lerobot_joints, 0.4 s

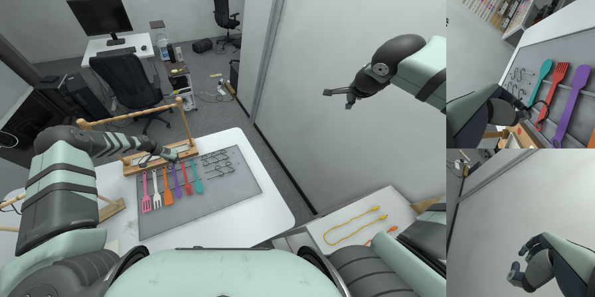R joints 142 46 41 90 72 14 -34, 563 -446 462, 2 -32 -95, 87 -46 17, 7, tips 15 25 90, 15 53 92, 6 36 62, -8 34 56. L joints 99 32 13 73 -20 -36 -106, 517 259 122, 8 3 -100, -6 100 2, 0, tips 13 -35 105, 14 -44 106, 5 -37 58, -9 -35 51. Torso joints 835. Base. Head 0 55. Camera 128 0 807, 57 0 -82, 0 -100 0
{"right_j1.pos": 142.4, "right_j2.pos": 45.7, "right_j3.pos": 41.4, "right_j4.pos": 89.6, "right_j5.pos": 72.3, "right_j6.pos": 14.4, "right_j7.pos": -33.8, "right_grip.pos": 9, "right_thumb_x.pos": 14.8, "right_thumb_y.pos": 25.2, "right_thumb_z.pos": 90.4, "right_index_x.pos": 15.0, "right_index_y.pos": 53.1, "right_index_z.pos": 91.5, "right_middle_x.pos": 5.7, "right_middle_y.pos": 36.4, "right_middle_z.pos": 61.7, "right_ring_x.pos": -8.2, "right_ring_y.pos": 33.8, "right_ring_z.pos": 55.5, "left_j1.pos": 99.5, "left_j2.pos": 32.0, "left_j3.pos": 13.1, "left_j4.pos": 72.9, "left_j5.pos": -20.0, "left_j6.pos": -35.8, "left_j7.pos": -106.1, "left_grip.pos": 0, "left_thumb_x.pos": 13.0, "left_thumb_y.pos": -34.7, "left_thumb_z.pos": 104.9, "left_index_x.pos": 14.1, "left_index_y.pos": -44.2, "left_index_z.pos": 105.5, "left_middle_x.pos": 5.0, "left_middle_y.pos": -36.8, "left_middle_z.pos": 57.6, "left_ring_x.pos": -8.7, "left_ring_y.pos": -34.6, "left_ring_z.pos": 50.9, "t1.pos": 834.8, "forward.pos": 0.0, "left.pos": 0.0, "turn_left.pos": 0.0, "pan.pos": 0.1, "tilt.pos": 55.0}

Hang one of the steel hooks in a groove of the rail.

{"right_j1.pos": 142.4, "right_j2.pos": 45.7, "right_j3.pos": 41.4, "right_j4.pos": 89.7, "right_j5.pos": 72.3, "right_j6.pos": 14.4, "right_j7.pos": -33.7, "right_grip.pos": 9, "right_thumb_x.pos": 14.9, "right_thumb_y.pos": 25.0, "right_thumb_z.pos": 90.5, "right_index_x.pos": 14.7, "right_index_y.pos": 53.6, "right_index_z.pos": 91.5, "right_middle_x.pos": 5.7, "right_middle_y.pos": 37.1, "right_middle_z.pos": 61.0, "right_ring_x.pos": -8.2, "right_ring_y.pos": 33.8, "right_ring_z.pos": 55.4, "left_j1.pos": 84.3, "left_j2.pos": 23.7, "left_j3.pos": 20.3, "left_j4.pos": 56.6, "left_j5.pos": -20.7, "left_j6.pos": -41.2, "left_j7.pos": -102.2, "left_grip.pos": 0, "left_thumb_x.pos": 13.6, "left_thumb_y.pos": -40.5, "left_thumb_z.pos": 103.1, "left_index_x.pos": 14.7, "left_index_y.pos": -38.1, "left_index_z.pos": 104.2, "left_middle_x.pos": 5.0, "left_middle_y.pos": -36.8, "left_middle_z.pos": 57.5, "left_ring_x.pos": -8.7, "left_ring_y.pos": -34.6, "left_ring_z.pos": 50.8, "t1.pos": 834.9, "forward.pos": -0.1, "left.pos": 0.0, "turn_left.pos": 0.0, "pan.pos": 0.2, "tilt.pos": 55.0}
